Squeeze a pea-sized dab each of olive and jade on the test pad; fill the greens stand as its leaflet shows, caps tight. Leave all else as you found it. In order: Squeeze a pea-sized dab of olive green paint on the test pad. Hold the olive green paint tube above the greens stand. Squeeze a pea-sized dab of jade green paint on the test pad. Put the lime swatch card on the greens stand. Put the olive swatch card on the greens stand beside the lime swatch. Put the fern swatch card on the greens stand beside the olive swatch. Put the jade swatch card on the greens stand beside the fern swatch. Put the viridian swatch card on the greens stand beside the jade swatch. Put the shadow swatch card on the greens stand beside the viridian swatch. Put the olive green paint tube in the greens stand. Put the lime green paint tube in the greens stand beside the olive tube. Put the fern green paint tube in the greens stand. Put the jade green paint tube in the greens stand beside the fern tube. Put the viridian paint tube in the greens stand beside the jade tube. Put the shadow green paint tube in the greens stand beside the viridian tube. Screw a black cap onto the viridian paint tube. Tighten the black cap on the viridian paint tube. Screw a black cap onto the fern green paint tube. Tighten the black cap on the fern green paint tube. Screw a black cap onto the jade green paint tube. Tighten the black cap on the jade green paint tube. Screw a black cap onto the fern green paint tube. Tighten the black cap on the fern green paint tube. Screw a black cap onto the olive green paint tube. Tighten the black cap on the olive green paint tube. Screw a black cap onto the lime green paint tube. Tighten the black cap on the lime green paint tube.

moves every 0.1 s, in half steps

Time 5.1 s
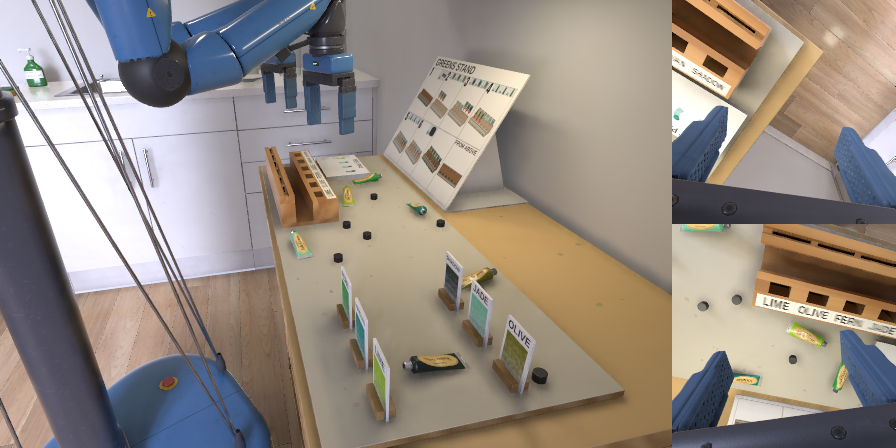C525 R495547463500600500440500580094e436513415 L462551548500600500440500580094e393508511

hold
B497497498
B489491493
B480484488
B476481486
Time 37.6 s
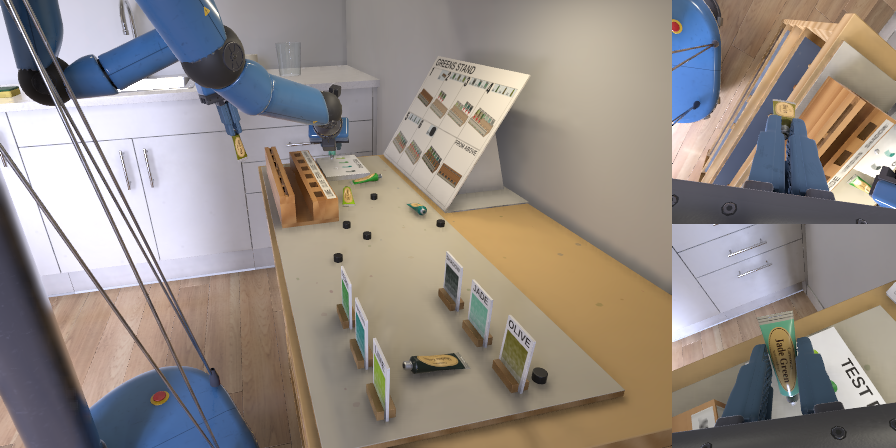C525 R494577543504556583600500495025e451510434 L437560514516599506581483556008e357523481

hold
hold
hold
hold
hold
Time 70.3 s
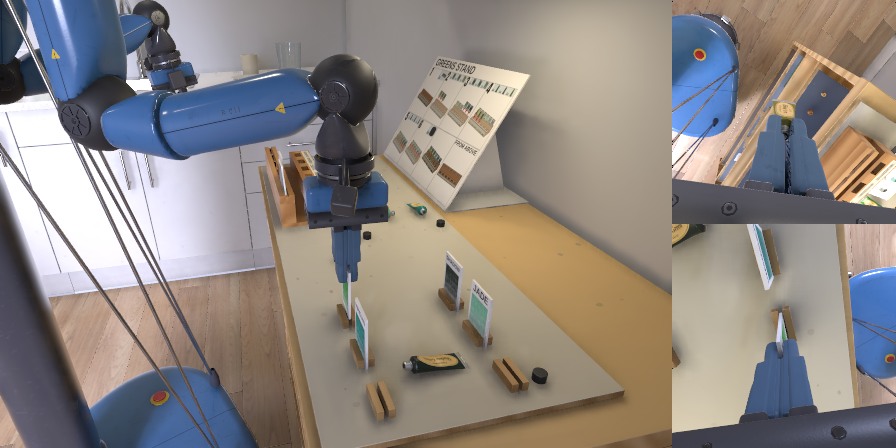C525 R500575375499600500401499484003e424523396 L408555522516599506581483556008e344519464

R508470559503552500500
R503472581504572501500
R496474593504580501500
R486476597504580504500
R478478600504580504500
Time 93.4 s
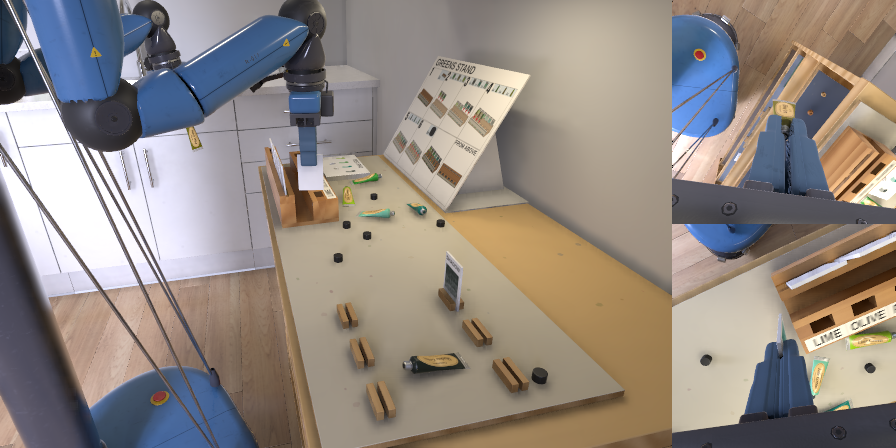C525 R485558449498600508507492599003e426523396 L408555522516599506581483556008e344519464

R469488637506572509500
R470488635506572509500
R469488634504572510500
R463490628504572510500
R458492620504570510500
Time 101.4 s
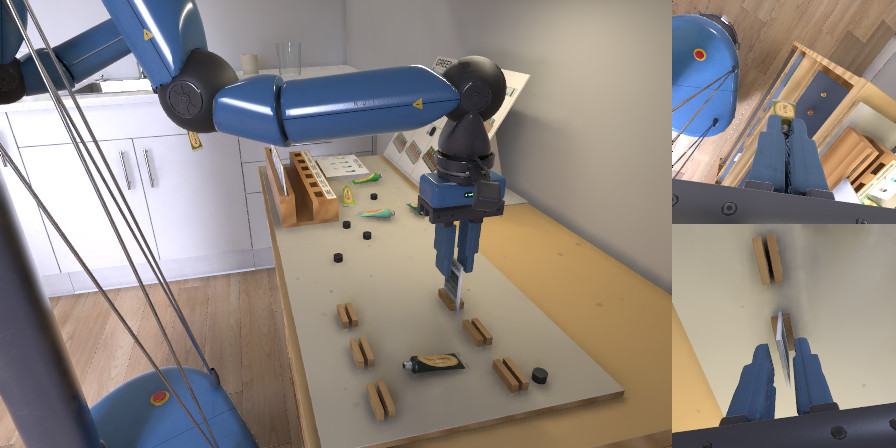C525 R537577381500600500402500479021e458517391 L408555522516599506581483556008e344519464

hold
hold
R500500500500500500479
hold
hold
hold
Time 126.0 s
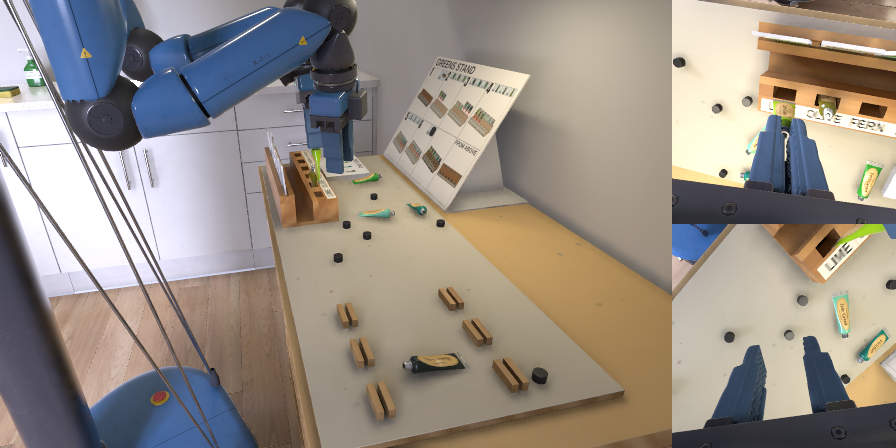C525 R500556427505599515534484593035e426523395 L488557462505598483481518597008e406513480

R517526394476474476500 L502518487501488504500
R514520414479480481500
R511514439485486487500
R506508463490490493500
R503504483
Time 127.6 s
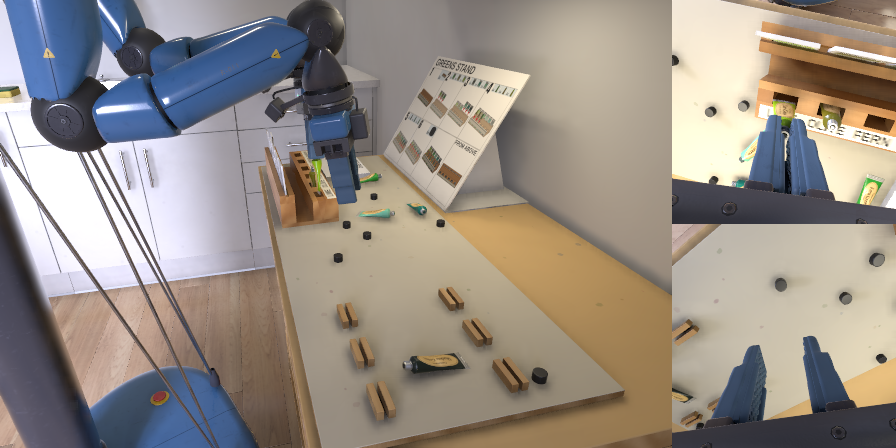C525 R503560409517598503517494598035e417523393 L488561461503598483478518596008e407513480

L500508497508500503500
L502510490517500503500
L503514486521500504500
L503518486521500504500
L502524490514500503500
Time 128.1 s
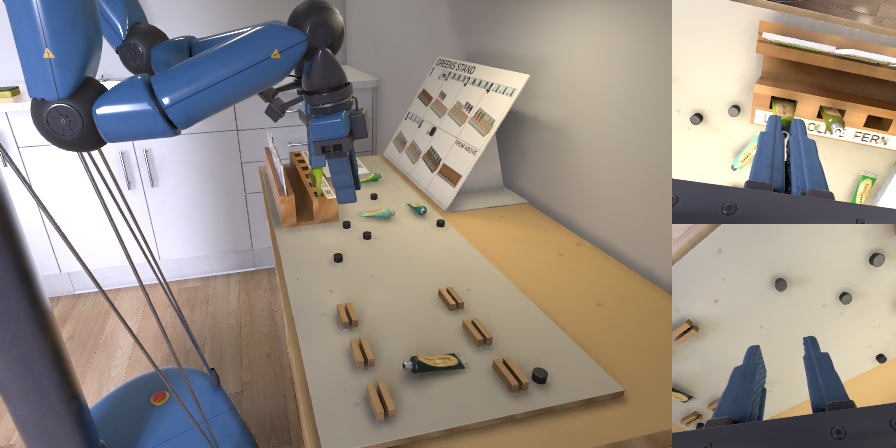C525 R503560409517598503517494598035e417523394 L488565459500600497477503597008e410511475

L501526496
L500524500
L499520501
hold
L500502500
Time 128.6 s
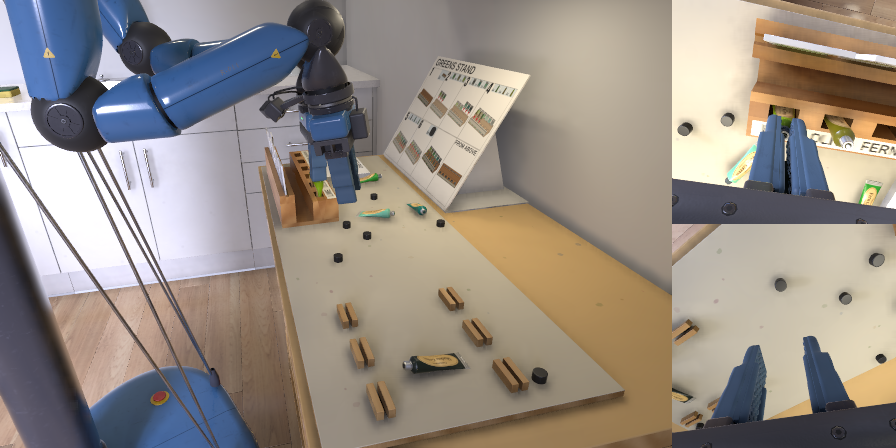C525 R503560409517598503517494598035e417523394 L488571459499600499477501597008e410510475

hold
hold
L500500500500500500515
L500500500500500500511
hold
hold
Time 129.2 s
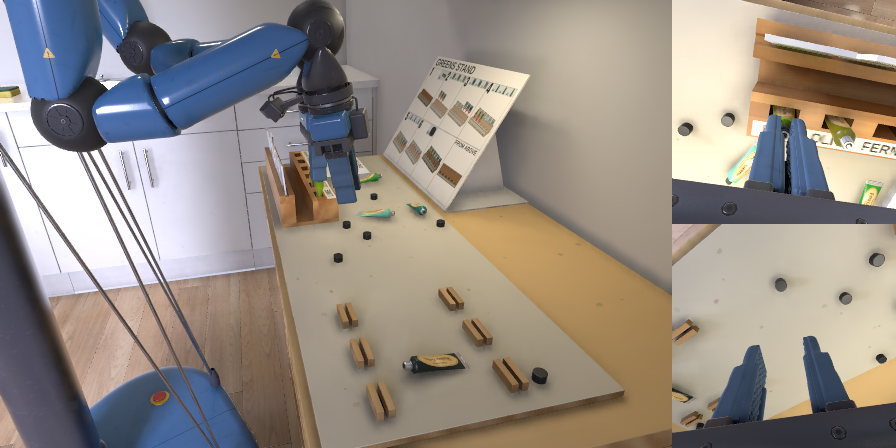C525 R503560409517598503517494598035e417523394 L489571459499600499477501597011e411510475

hold
hold
hold
hold
hold
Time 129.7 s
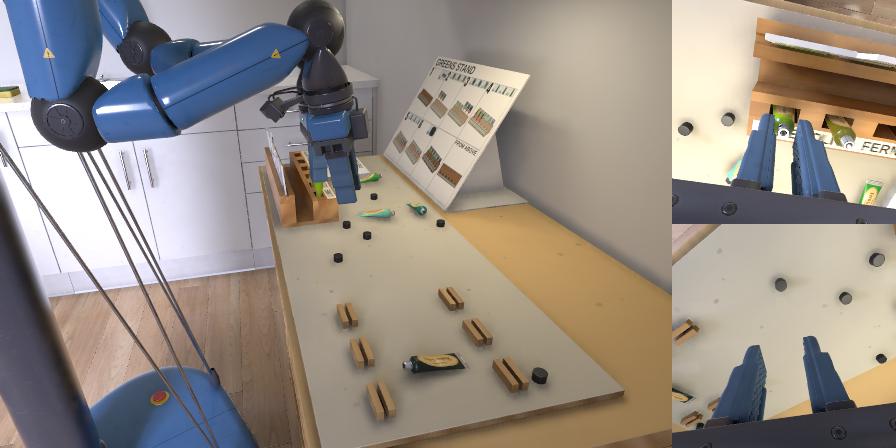C525 R503560409517598503517494598035e417523394 L489571458499600499477501597019e411510475

hold
L497500500
hold
hold
hold
L500492500
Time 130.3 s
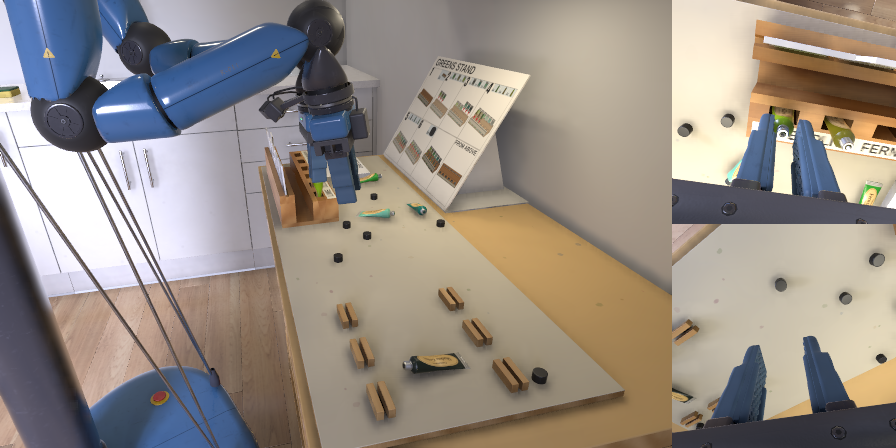C525 R503560409517598503517494598035e417523394 L488571459499600499477501597019e410510475

L503486503
L507474516500500497500
L512466530501502493500
L522468551503502489500
L530476571503502486512
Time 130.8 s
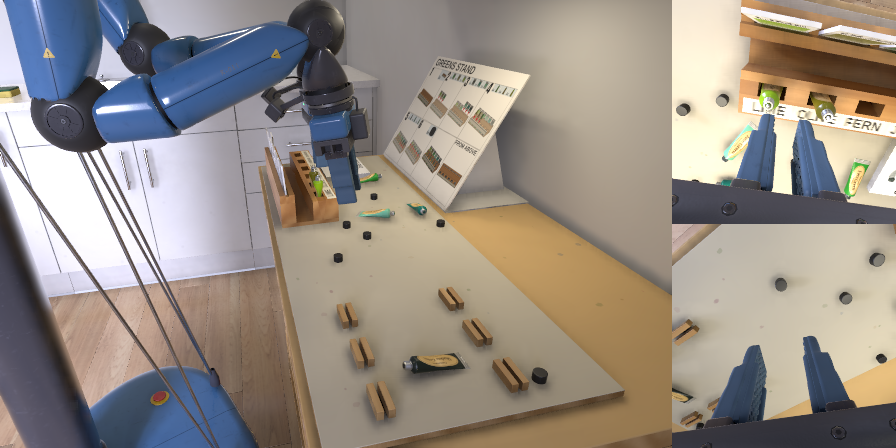C525 R503560409517598503517494598035e417523394 L491564465504600500478501598019e410511477

L537494587503502483500
L541514597504504482500
L544536600504504482500
L544552600504504482500
L541552591504502482500
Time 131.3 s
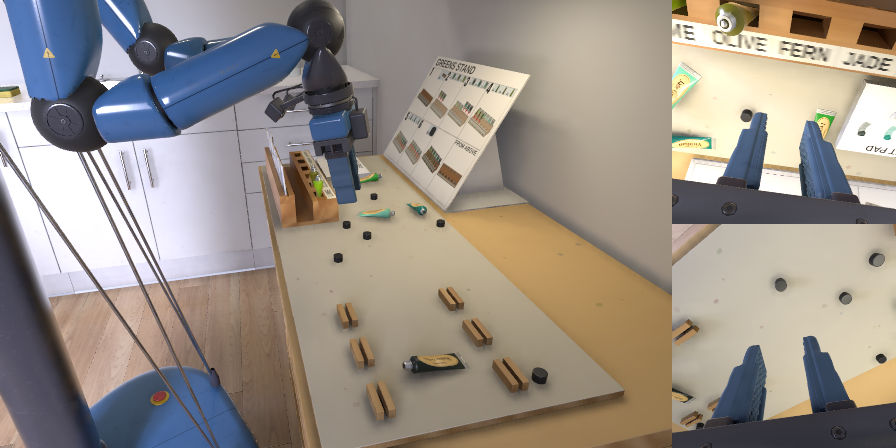C525 R503560409517598503517494598035e417523394 L502570491520598503482501598031e411511486

L536544580504502482500
L525530560504502487500
L515520538503502492500
L510508519
L503502506
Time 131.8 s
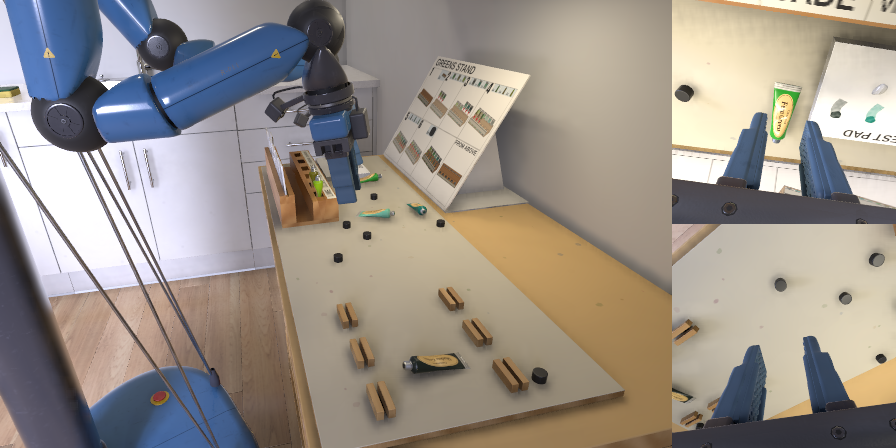C525 R503560409517598503517494598035e417523394 L509577505530595505484500599031e413509491

hold
hold
L504508499
L508516500
L516526502
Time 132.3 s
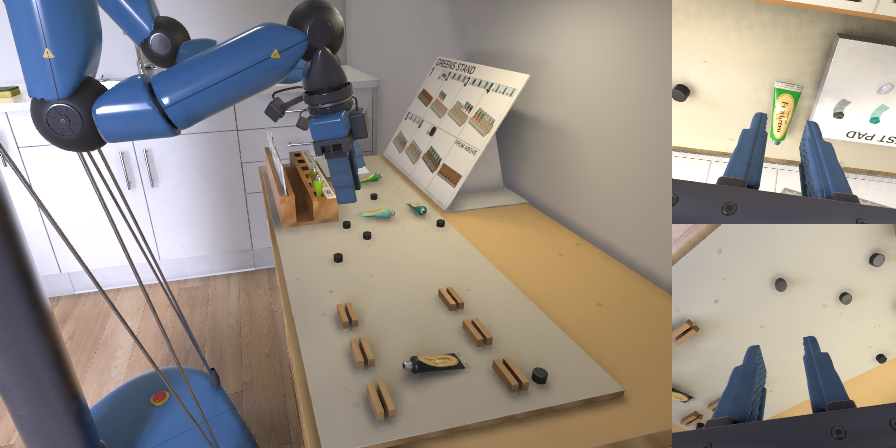C525 R503560409517598503517494598035e417523393 L510580505530595505483500599031e414508491

L518534502
L517536503500502500500
L513532502
L507522501
L503514500
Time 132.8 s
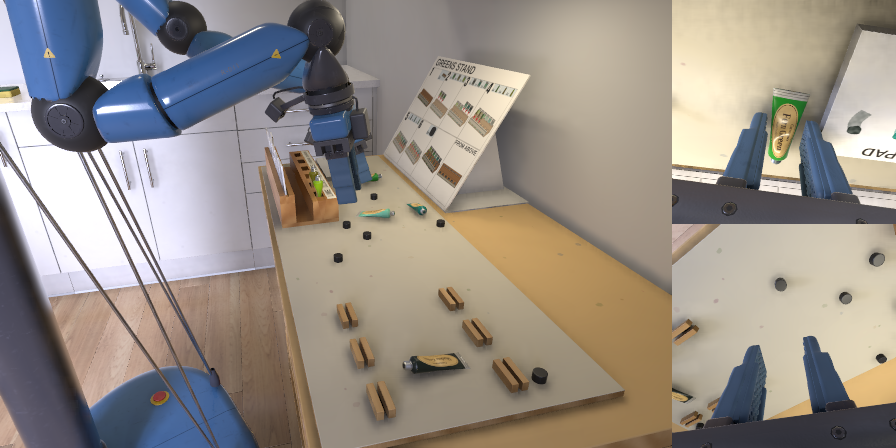C525 R503560409517598503517494598035e417523394 L514588506530595505484500599031e423502492

hold
L501502499
hold
hold
hold
L499498501500500500497
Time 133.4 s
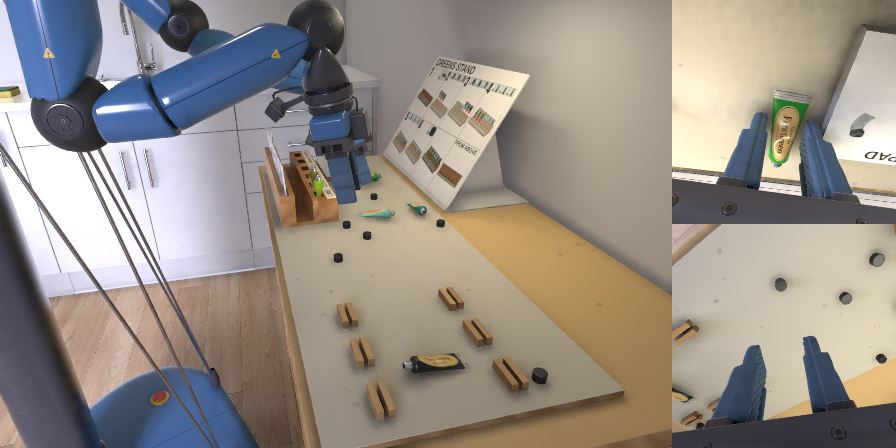C525 R503560409517598503517494598035e417523394 L514589506530595505484500599031e424501493

hold
L500500500
L500500500500500500497
hold
L500500500500500500497
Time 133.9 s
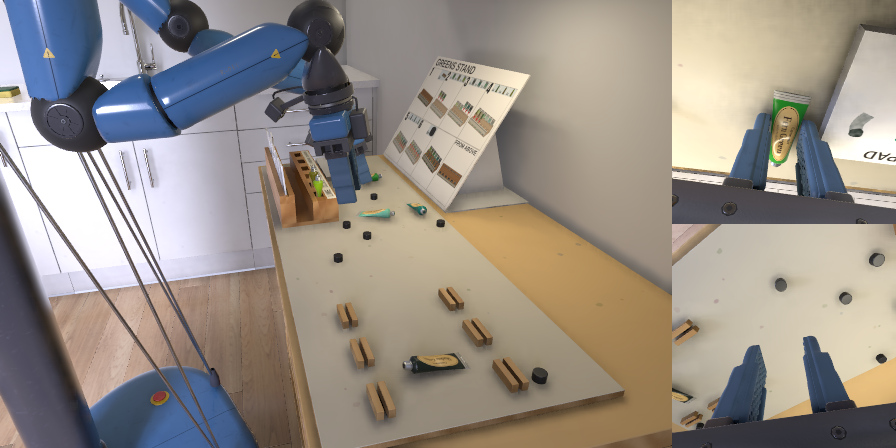C525 R503560409517598503517494598035e417523394 L514589506530595505484500599026e424501493

hold
hold
hold
hold
R497496511501492501497 L500492500
R493490524503482503500 L497484500499502499500
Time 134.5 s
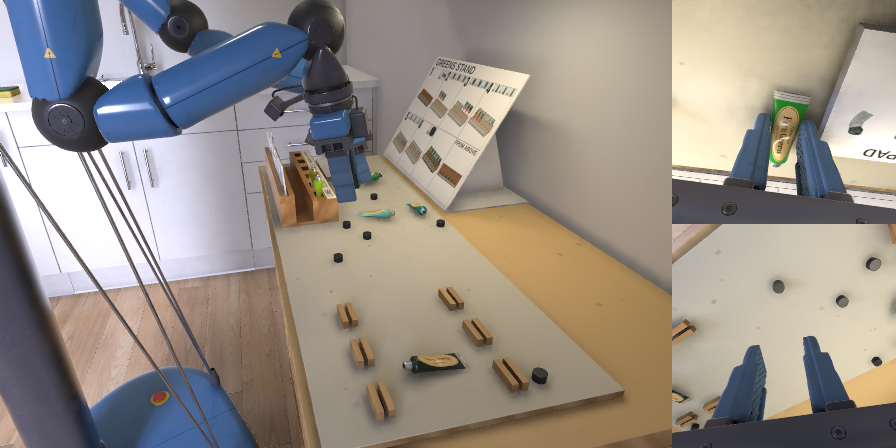C525 R502560411516599504513493599035e417523393 L514588506530595505485500599025e423501493

R485482545503464506500 L486472503497508497500
R478474566506448506497 L470460504493518496500
R469466589511430503500 L453448507487532493500
R466460603517418500497 L436440509483542488500
R463458608520412497500 L424432510479550481500
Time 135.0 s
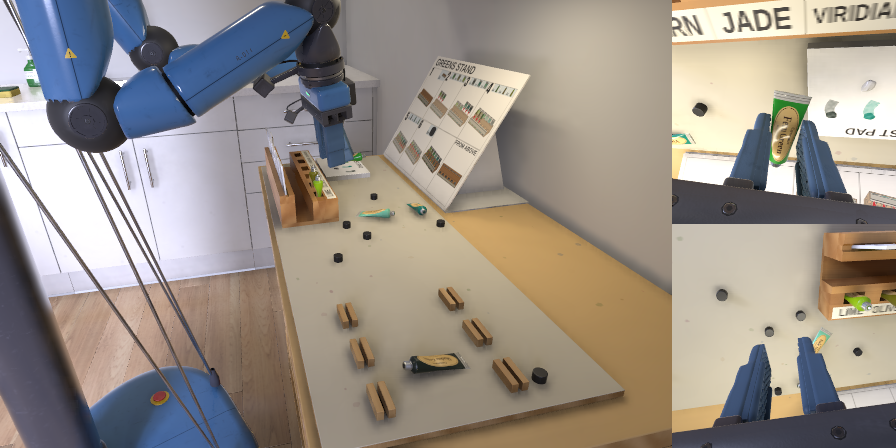C525 R495551433506598520455485588026e421523394 L502574507536592486512511599025e407512494

R462458610523412495497 L415426510479556476500
R463458611527412493500 L412422510479558470500
R465458610530414490497 L412422510479556467500
R466458611531416489500 L412422510481554463500
R465458613531416489500 L415424510482550459500
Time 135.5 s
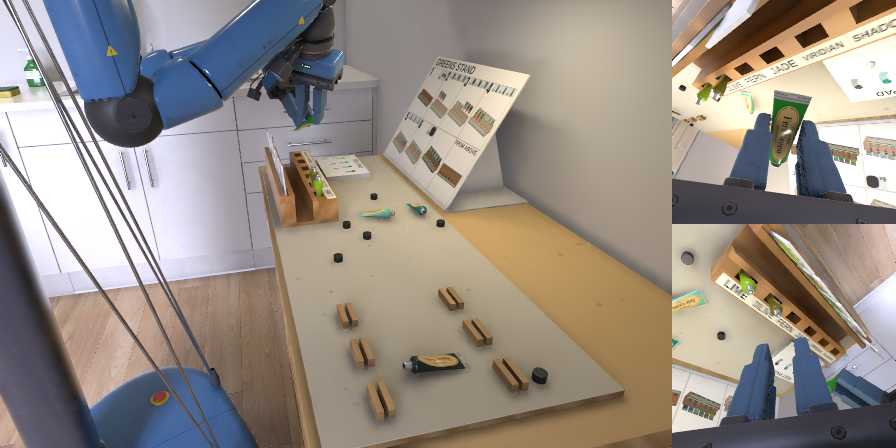C525 R485540463488590543405477522020e431523398 L478553510545573449563514577025e386520497

R463456611533418488500 L424434505484544457500
R465458610536422485500 L438448496485536462500
R465464607536428485500 L461468488489526472500
R466474600533438488503 L482486481493516479500
R468490584526454489500 L495498483496510487500
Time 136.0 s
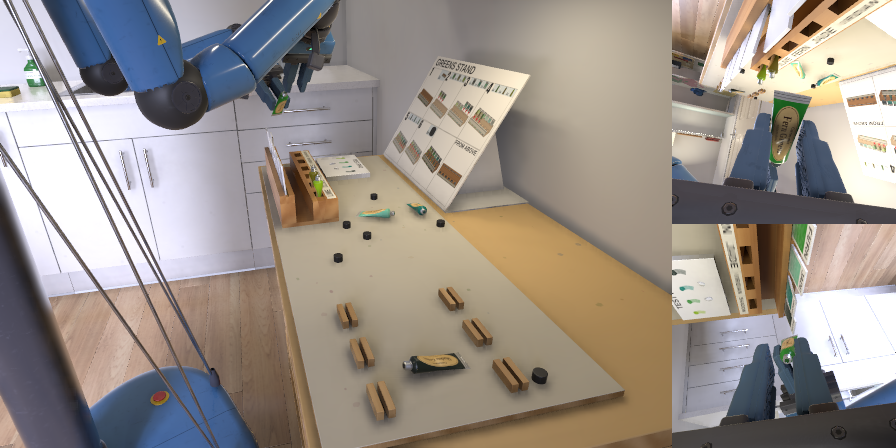C525 R476532489468579552410492458020e442520410 L467544508548555432581501558025e379521496

R472504569520468492500 L502502490
R481510544513482496500 L501502496
R490510521506494497503
R496506507501498499497
hold
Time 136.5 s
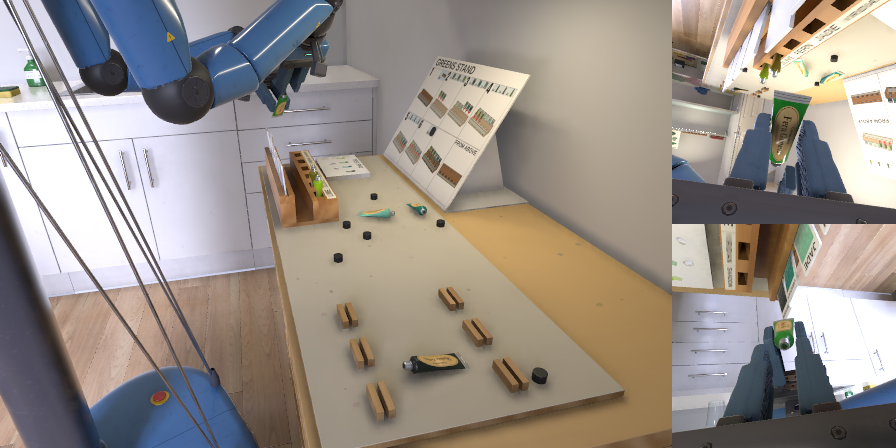C525 R472533500463576554418500443023e443519414 L467544507548553430583499556025e378521496

hold
hold
hold
hold
R497504503501502501500
R494510506504502501500
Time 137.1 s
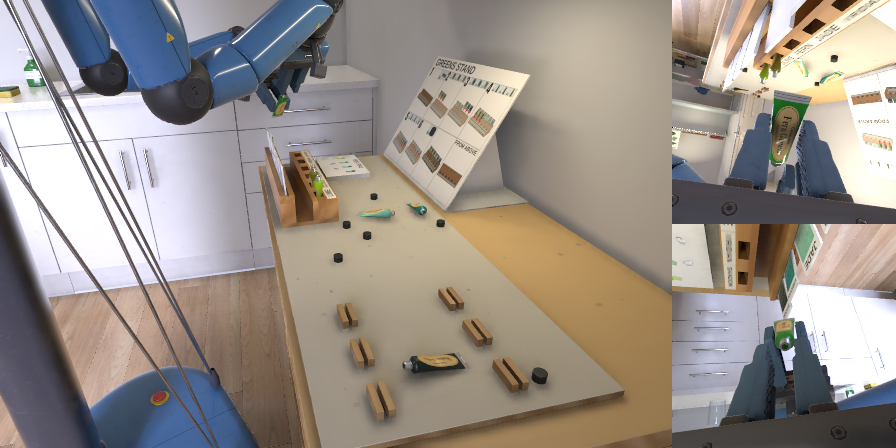C525 R472534500463575555417500444020e443520414 L467544507548553430583500556025e378521496

R491516508504500501503
R491518511504500501500
R493516510
R496508507500500500496
R497502503
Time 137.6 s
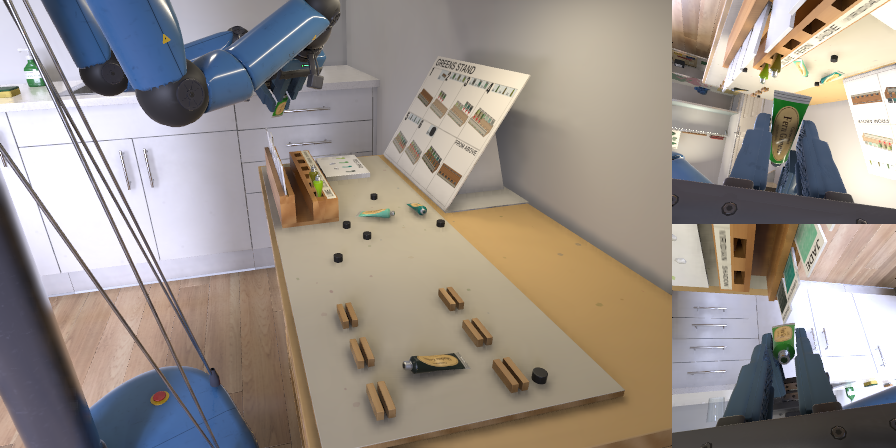C525 R470538503462574556417501444023e441520413 L467544507548553430583500556025e378521496

hold
R500500500500500500477
hold
hold
hold
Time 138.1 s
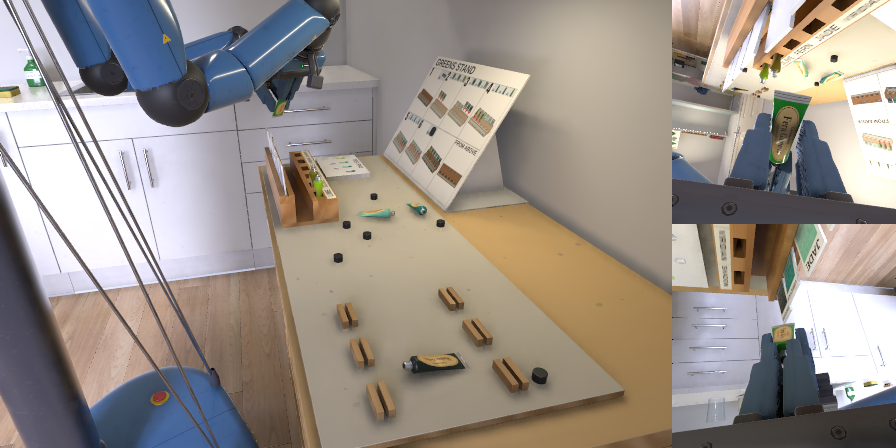C525 R470538503462574556417501444008e441520413 L467544507548553430583500556025e378521496

hold
hold
L500500500500500500510
hold
hold
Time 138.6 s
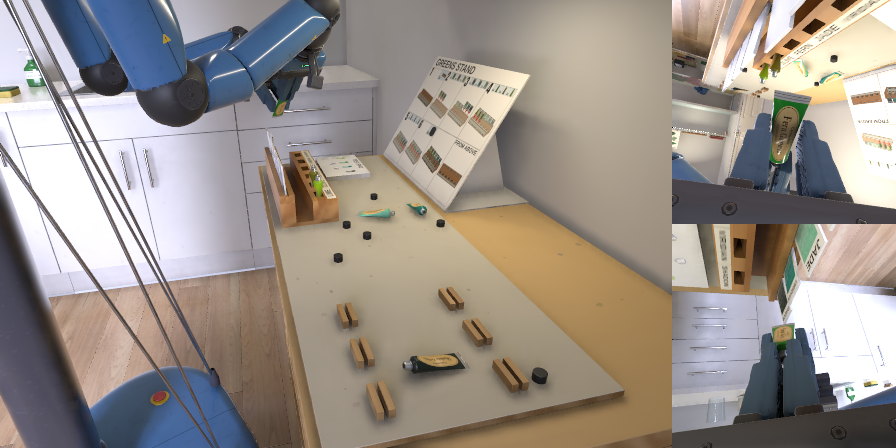C525 R470538503462574556417501444008e441520413 L467544507548553430582500557025e378521496

hold
hold
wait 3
L496494504
L490488513
L484480527
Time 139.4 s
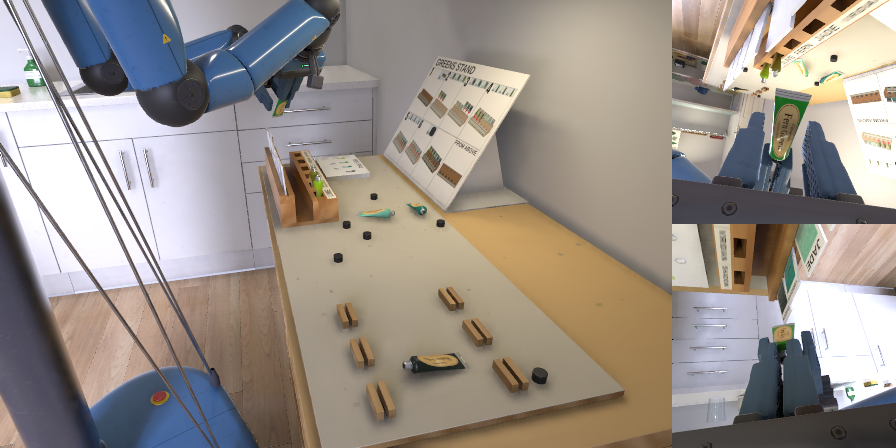C525 R470538503462574556417501444008e441520413 L466543508548553430582500557035e378521496

R500500497499502501500 L480472539
R501502493493510504500 L481472546
R504504490484522510500 L485474545
R507510485473536515500 L488480537
R512514478464550521500 L493484530
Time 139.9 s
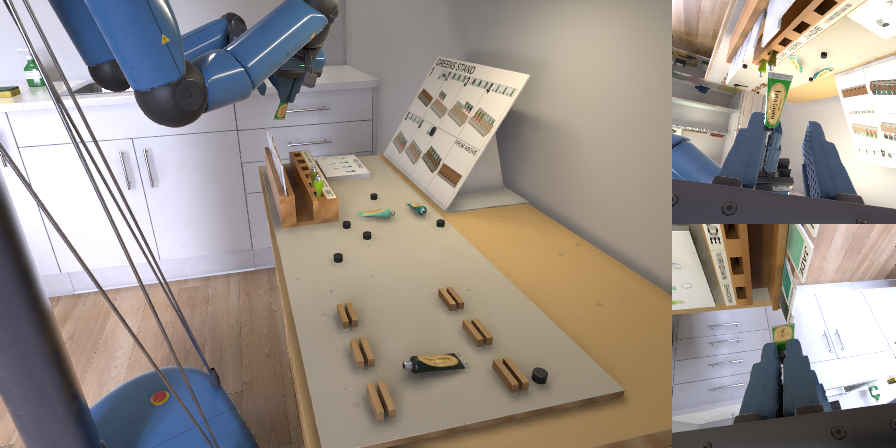C525 R471539500466578553410489459008e441520413 L461536520548553430582500557035e381520502

R514518472459562524500 L496490516
R516520470454572525500 L497494506
R516522470456578524500 L500498500
R519524471457580519500
R522528471460582516500
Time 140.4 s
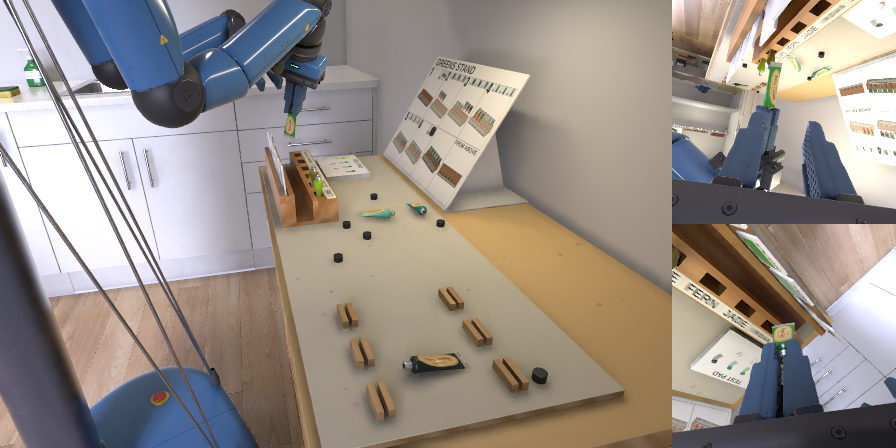C525 R475545493479590538412466533008e440520413 L461535522548553430583500556035e381520504

R523530472463582514500 L500500500
R522532471467582510500
R522532471472580505500
R519534473477568503500
R514534480484552501500
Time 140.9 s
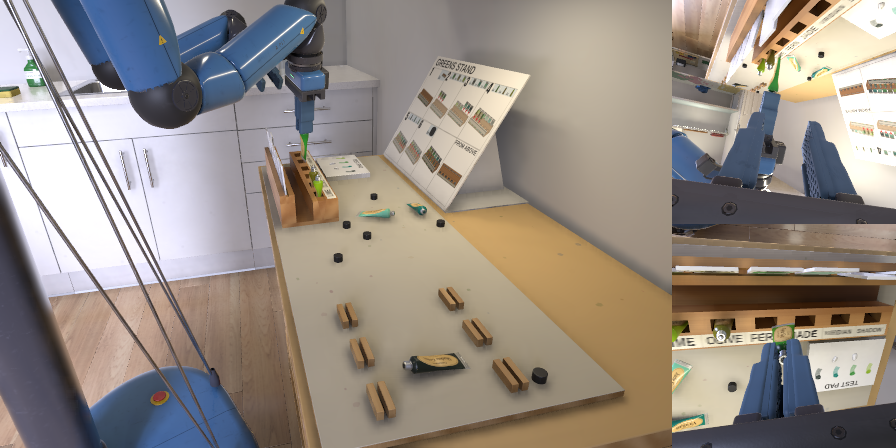C525 R481554485493598520463478590008e439521412 L461535522548553430583500557035e381520504

R509526489492532500500
R506518494496516499500
hold
hold
R499500499
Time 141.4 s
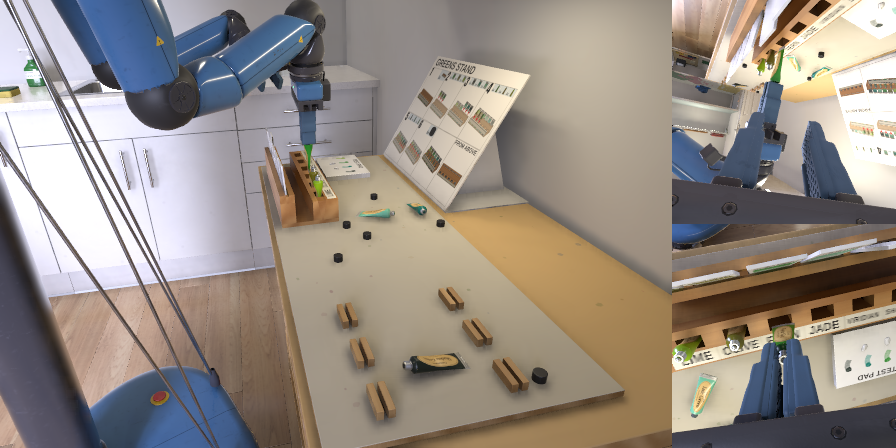C525 R483558483496598517478483596008e438521412 L461535522548553430583500557035e381520504

hold
R500500500
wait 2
R500502500
R500504500503500500500
R499510499
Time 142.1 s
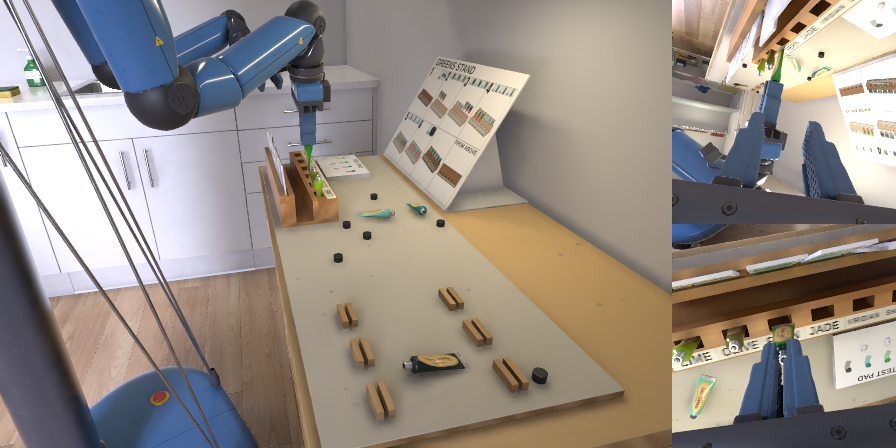C525 R483559483496598518478482596008e438521411 L461535522548553430583500557035e381520504

R500512497
R500510497
R500506497499502499500
R500508503492502497500
R498510510483500497500
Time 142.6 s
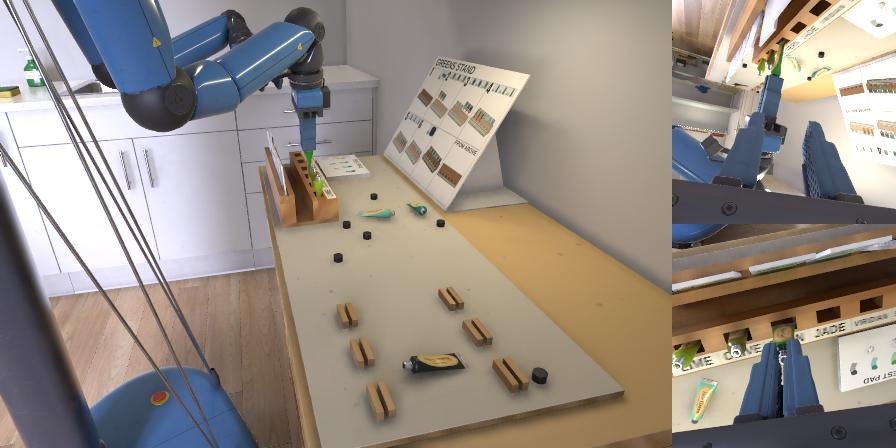C525 R483562483497599516478484596008e437521411 L461535522548553430583500557035e381520504

R497514514479500496500
R497520514480500494500
R497524508489500497500
R499526504496500499500
R499524499
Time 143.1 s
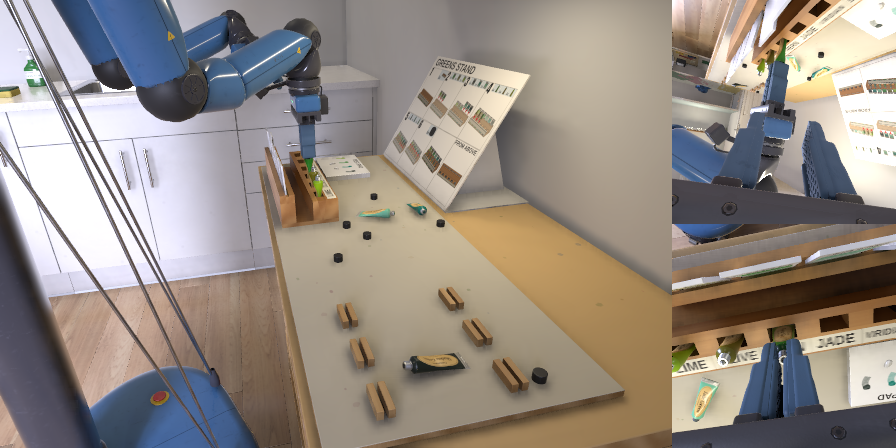C525 R482568486501600502478498598008e440519418 L461535522548553430582500557035e381520504

R499518499
R499510499
R500504500
hold
hold
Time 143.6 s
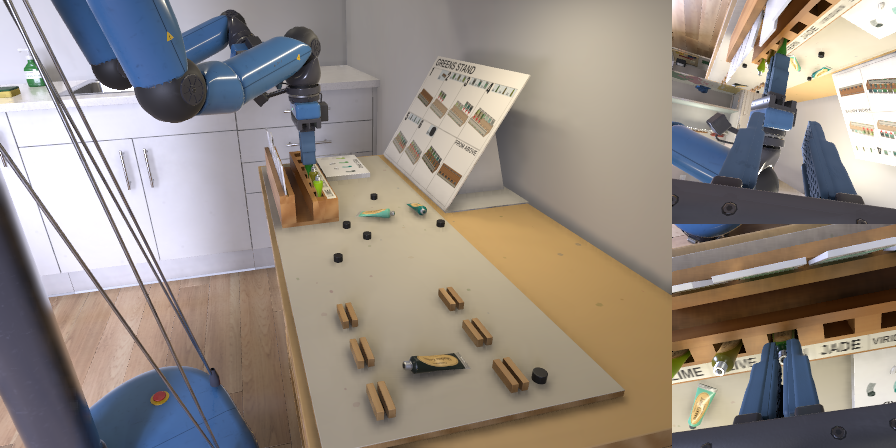C525 R482571486501600502478498598008e439519417 L461535522548553430583500557035e381520504

hold
R500498500500500500515
R500498500500500500511
hold
hold
hold
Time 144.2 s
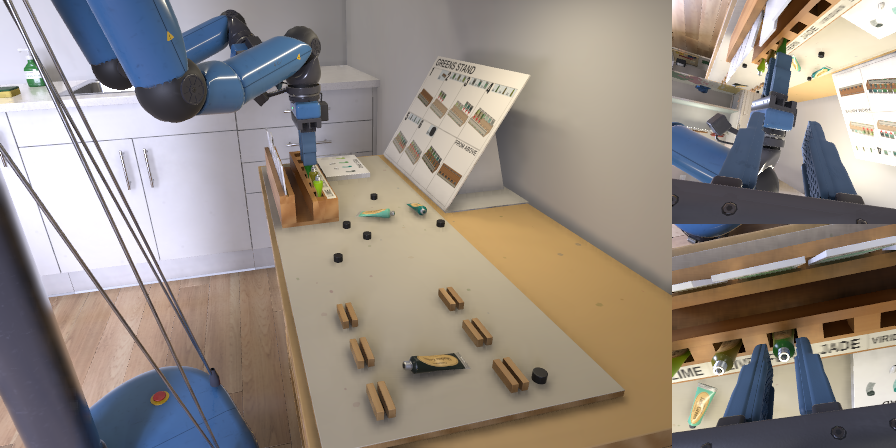C525 R482571486501600502478498598019e439519417 L461535522548553430583500557035e381520504

hold
hold
hold
R499494499
R503488497
R513478487500506500500
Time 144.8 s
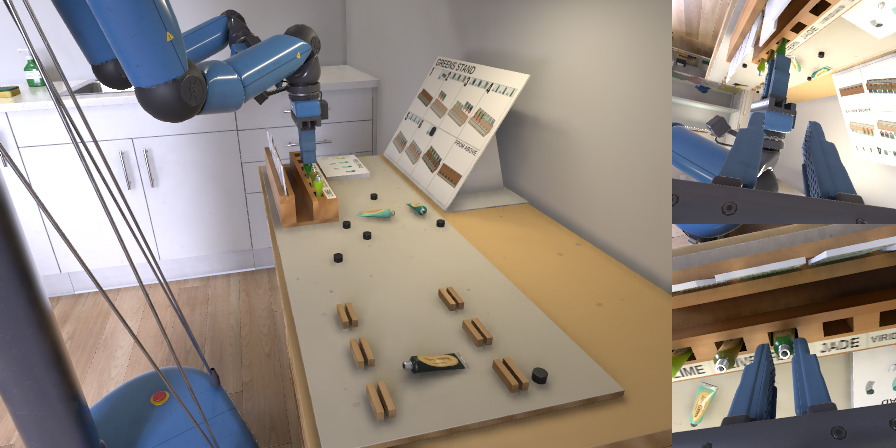C525 R482570486501600502478498598019e439519417 L461535522548553430583500557035e381520504

R527472476499514501500
R547474457499524501500
R566478441500532500512
R576492429499538501500
R582508426499542501500
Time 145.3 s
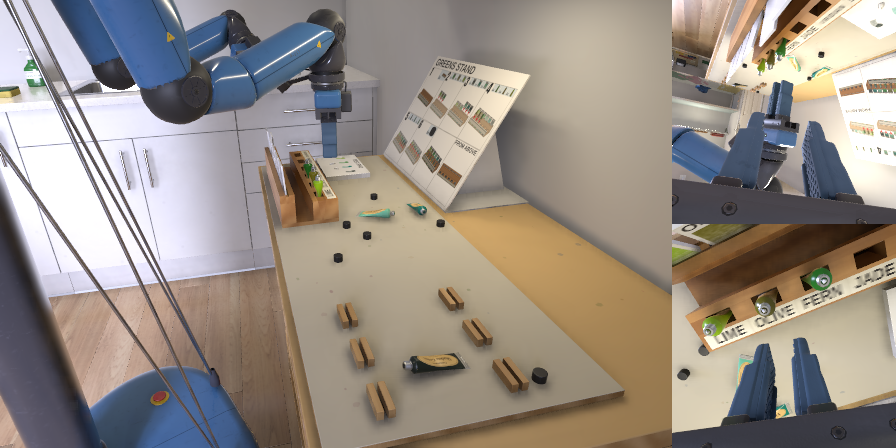C525 R497564473500600501502499600022e443519414 L461535522548553430582500557035e381520504

R579530429497542500500
R570546437499540499500
R553552451499534499500
R537548467499526499500
R523532480499516499500
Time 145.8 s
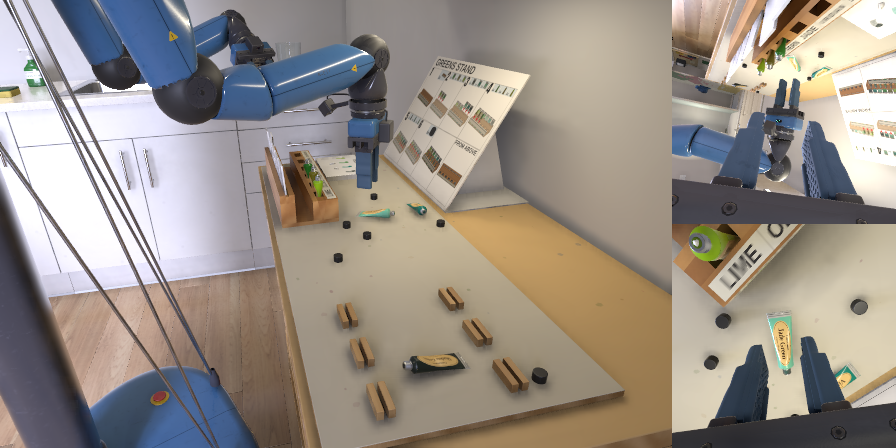C525 R513575458499600500536500593031e448519411 L461535522548553430582500557035e381520504

R511516492499508499500
R503506497
hold
hold
R500500500
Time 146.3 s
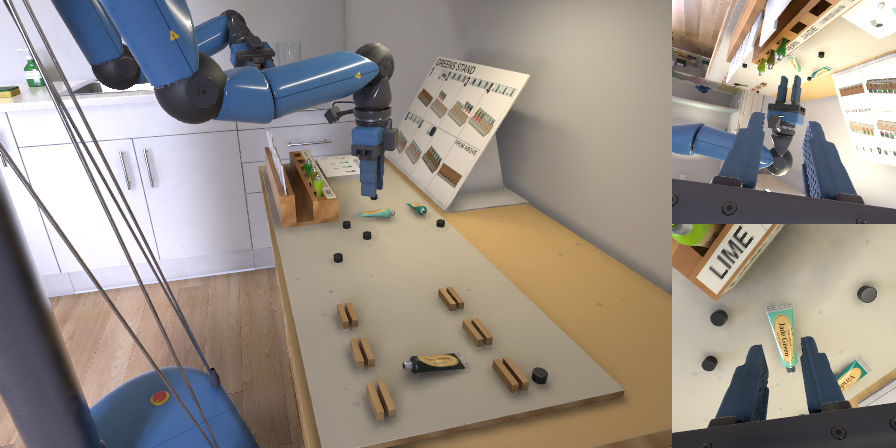C525 R515577456500600500539500592031e449519411 L461535522548553430583500557035e381520504

hold
R501508499
R504518499
R506530497
R506538497
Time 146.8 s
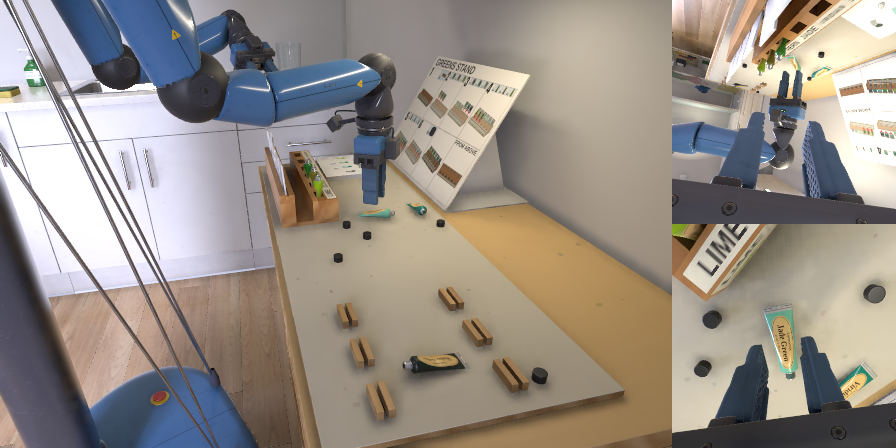C525 R516583456500600500539500592031e449518411 L461535522548553430582500557035e381520504

R504540499
R503534500
R501524499
R500514500
R500506500
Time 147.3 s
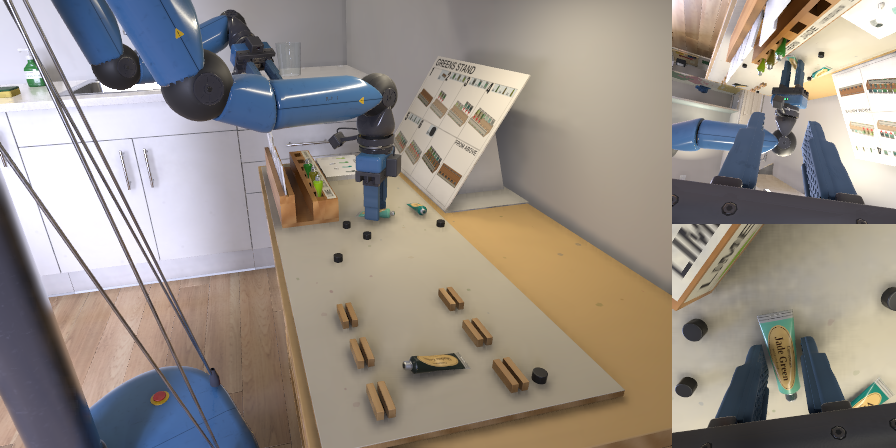C525 R516590456500600500539500592031e451518412 L461535522548553430582500557035e381520504

R500502500
hold
R500500500500500500497
hold
hold
hold
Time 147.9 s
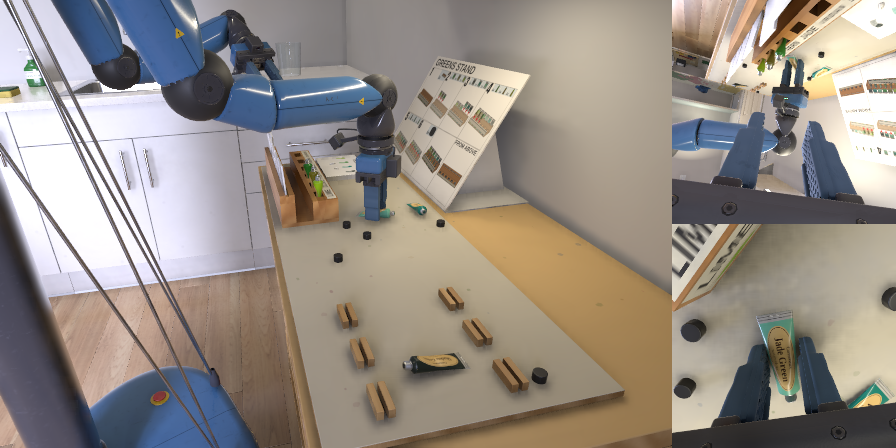C525 R516590456500600500539500592028e451518412 L461535522548553430583500557035e381520504

R499498499500500500497
hold
R500500500500500500497
hold
hold
hold
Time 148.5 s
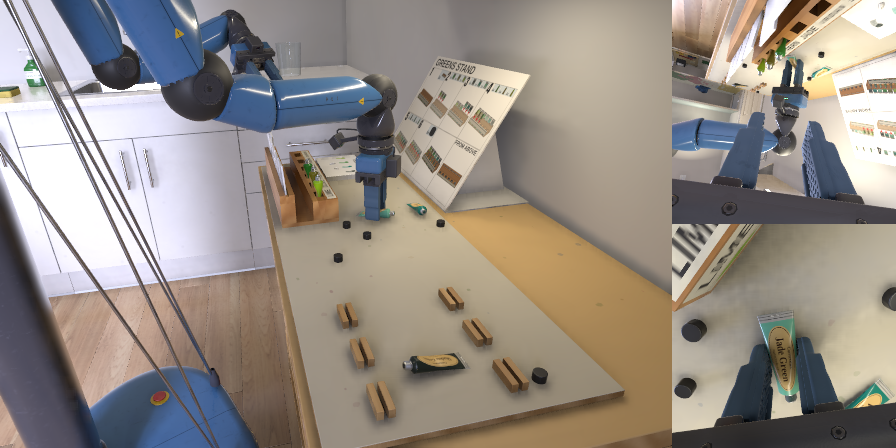C525 R516590456500600500539500592025e451518412 L461535522548553430583500557035e381520504

R500492500 L509496494504500504497
R499484501501498501500 L521490488510500507500
R493474507504486501500 L543482478515500510500
R490466515507472504500 L560480467522500514500
R484460527511454506500 L566486458524500516500
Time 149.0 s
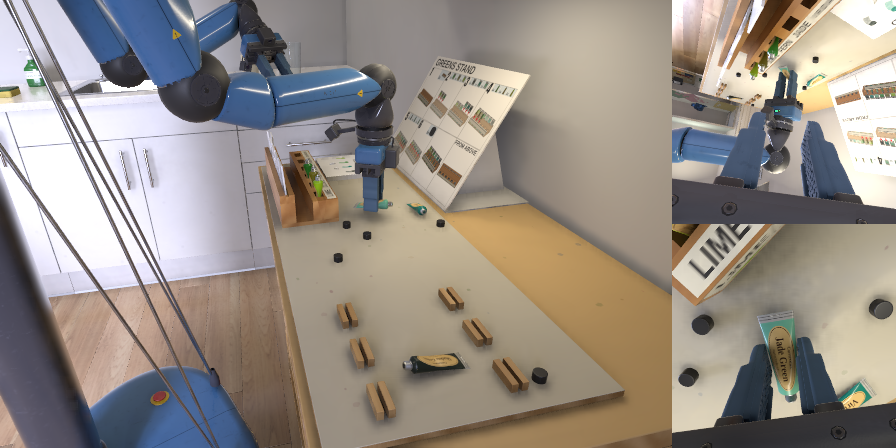C525 R515585458498600502529498596025e450518412 L469532517543565437583500556032e387518504

R475454538517436506500 L563498455521500516497
R468448545521422504500 L549506464515500510500
R465444550525414503500 L530510476510498504497
R465442553531410500500 L511508489
R465442553533410496500 L503502497500500500497
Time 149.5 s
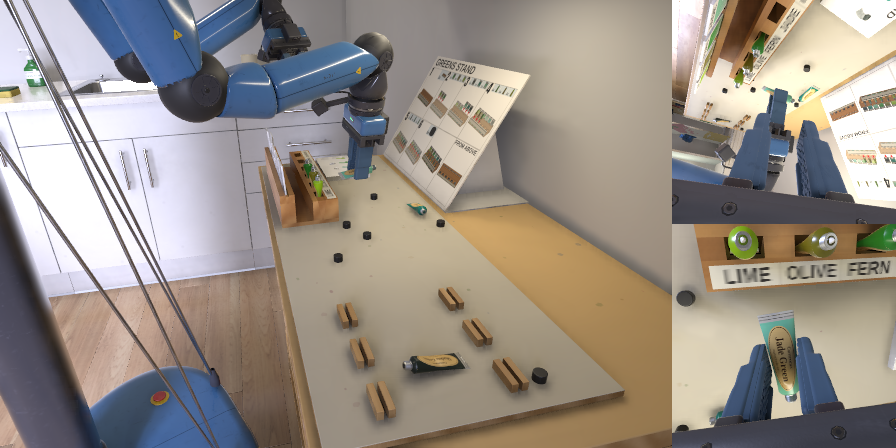C525 R507570470487597519458477588025e449518412 L481533509537576446582500557026e394516502

R465442553534412492500
R465442553537414489500 L499500499500500500497
R465442550540416486500
R465442550541416485500
R465440553543418481500
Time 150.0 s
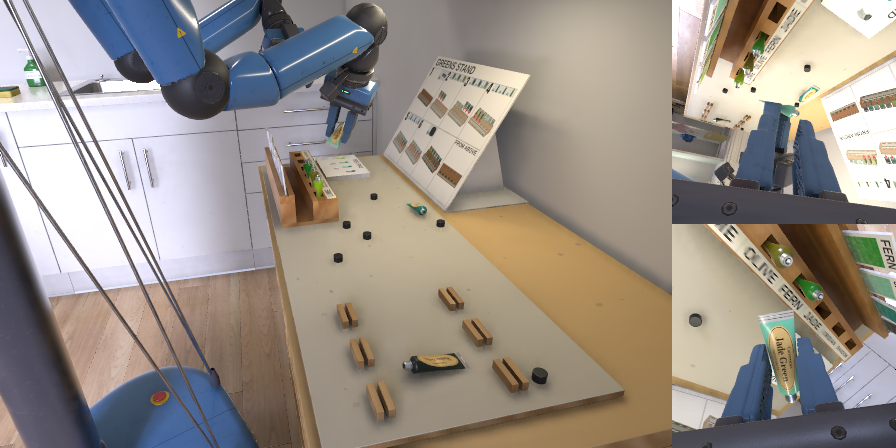C525 R497555484475589537407467518025e450518414 L481533509537576446582500557020e394516502

R465442553546422478500
R465452550546428475500
R465462550543438475500
R468480548534454481500
R473498541523468486500
